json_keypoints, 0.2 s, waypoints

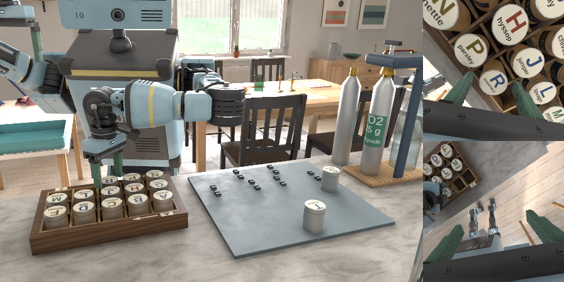R 345 -198 390, 0 0 -100, 0 -100 0, 110. L 395 27 81, 1 0 -100, 91 -42 1, 68. Base. Camera 1223 327 505, -94 -3 -35, -3 100 1
{"right": {"points": [344.8, -198.1, 510.0, 344.8, -133.1, 389.9, 344.9, -263.1, 390.0]}, "left": {"points": [394.2, 27.6, 201.1, 435.0, 9.1, 81.4, 354.7, 45.9, 80.9]}, "base": [0.0, 0.0, 0.000]}

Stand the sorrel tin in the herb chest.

{"right": {"points": [344.6, -197.9, 510.1, 344.6, -132.9, 390.1, 344.7, -262.9, 390.2]}, "left": {"points": [390.2, 50.1, 226.2, 430.8, 31.7, 106.4, 350.5, 68.5, 106.0]}, "base": [-0.2, -0.1, 0.000]}
